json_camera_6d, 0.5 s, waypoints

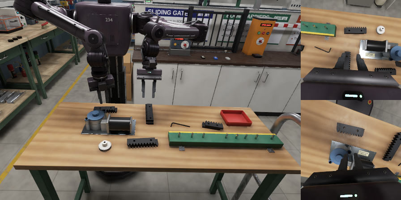R -222 1 838, -2 83 56, 93 -20 32, 19. L -9 -23 815, -4 98 18, -100 -3 -5, 35. Base. Camera 587, 5 -84 -54
{"right": {"position": [-0.222, 0.001, 0.838], "rotation": [-0.376, -0.528, 0.762, 0.927, -0.198, 0.319], "gripper": 0.019}, "left": {"position": [-0.009, -0.023, 0.815], "rotation": [0.039, 0.182, -0.982, -0.998, -0.032, -0.046], "gripper": 0.035}, "base": [0.000, 0.000, 0.000]}

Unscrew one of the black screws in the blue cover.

{"right": {"position": [-0.226, 0.007, 0.834], "rotation": [-0.321, -0.527, 0.787, 0.946, -0.135, 0.295], "gripper": 0.019}, "left": {"position": [-0.009, -0.023, 0.814], "rotation": [0.039, 0.182, -0.983, -0.999, -0.031, -0.045], "gripper": 0.035}, "base": [0.000, 0.000, 0.000]}
